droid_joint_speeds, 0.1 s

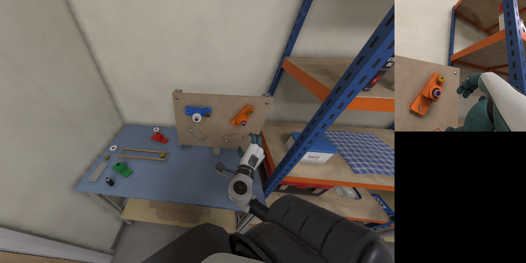R joints -36 34 125 -76 -77 129, 305 -437 1112, 74 -57 -36, -9 -61 79, 62, tips 15 8 124, 24 85 125, 6 85 125, -10 40 66, -21 39 59. Torso joints 434. Base. Head -30 42. Camera 62 -47 1544, 64 -37 -67, -50 -87 0

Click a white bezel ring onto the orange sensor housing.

[0.10, -0.34, 0.19, 0.51, 0.06, -0.70, 0.35, 0.000, 0.000, 0.000, 0.000, 0.000, 0.000, 0.000, 0.000, 0.000, 0.000, 0.000, 0.000, 0.000, 0.000, 0.000, 0.000, 0.000, 0.000, 0.00, 0.00, 0.00]
